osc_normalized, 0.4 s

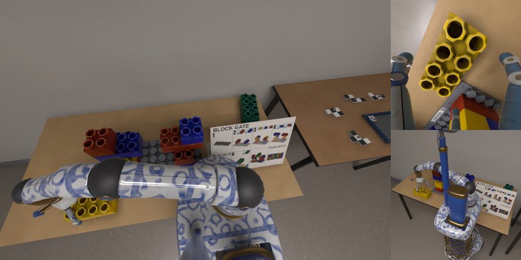R 146 628 121, 0 0 -100, 100 5 1, 142, tips 0 -91 141, 79 46 140, -80 46 141. Base. Head -8 60. Camera 6 142 859, 50 -7 -87, -14 -99 0

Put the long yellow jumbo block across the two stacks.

[0.004, 0.000, -0.271, 0.000, 0.000, 0.000, -1.00, 0.000, 0.017, 0.007, -0.008, -0.003, 0.011, 0.021, -0.009, 0.016, 0.000, 0.000, 0.000, 0.000, 0.000]
